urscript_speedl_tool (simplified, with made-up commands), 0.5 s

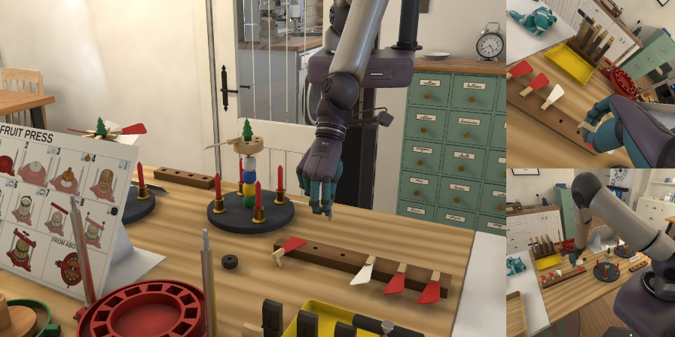R 136 420 854, 3 100 6, -49 7 -87, 8, tips 15 37 123, 23 59 124, 6 60 124, -10 42 56, -22 42 51. Base. Camera 537, -1 36 93, 100 3 0

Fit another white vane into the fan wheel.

speedl(in_tool([-0.033, -0.014, -0.025, -0.01, 0.07, 1.24]), a=5)
rq_move(255)
set_thumb([0.000, 0.000, 0.000])
set_index([0.000, 0.000, 0.000])
set_middle([0.000, 0.000, 0.000])
set_ring([0.000, 0.000, 0.000])
set_little([0.000, 0.000, 0.000])
set_base([0.000, 0.000, 0.000])
